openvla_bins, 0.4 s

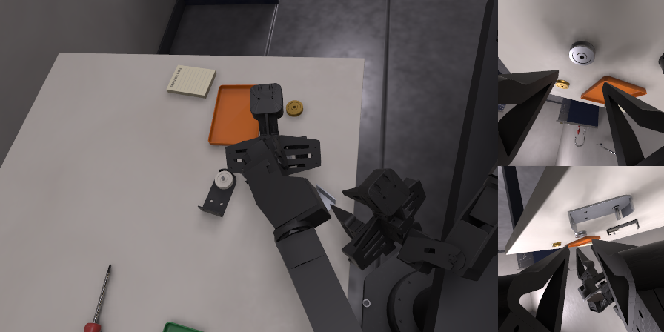R 154 58 597, -50 -28 82, -70 69 -19, 30. L 53 -30 665, 16 -18 97, -98 6 17, 57. Camera 640, -18 -43 -88

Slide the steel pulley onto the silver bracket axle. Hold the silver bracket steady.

128 129 131 127 127 128 117 129 130 132 129 128 127 222
